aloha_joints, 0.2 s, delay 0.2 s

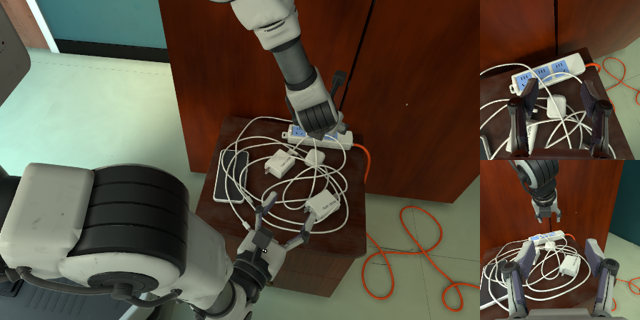R joints 81 -11 73 125 -84 6, 596 42 587, 42 91 0, 91 -42 0, 69. L joints 91 -6 63 105 41 137, 678 330 532, 26 62 -74, 92 -39 0, 59. Torso joints 470. Camera 549 -304 1176, -9 60 -79, 99 15 0
[1.589, -0.097, 1.098, 1.835, 0.720, 2.393, 0.62, 1.415, -0.187, 1.277, 2.181, -1.469, 0.096, 0.72, 0.470]

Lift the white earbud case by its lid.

[1.612, -0.098, 1.122, 1.835, 0.717, 2.396, 0.62, 1.440, -0.190, 1.308, 2.186, -1.476, 0.092, 0.72, 0.440]
